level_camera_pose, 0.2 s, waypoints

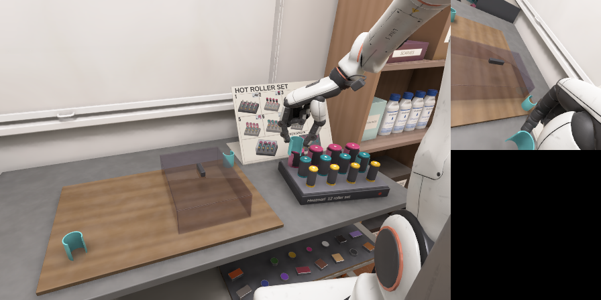R 222 351 729, -2 100 1, -92 -2 39, 20, tips 22 38 176, 22 94 178, 9 64 89, -14 60 80, -31 59 72. Base. Camera 540, 1 47 88, 100 -2 0
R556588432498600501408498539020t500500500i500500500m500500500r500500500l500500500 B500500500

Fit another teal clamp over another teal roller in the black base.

R571588437500600500405500531005t501512497i502488497m500499500l501500500
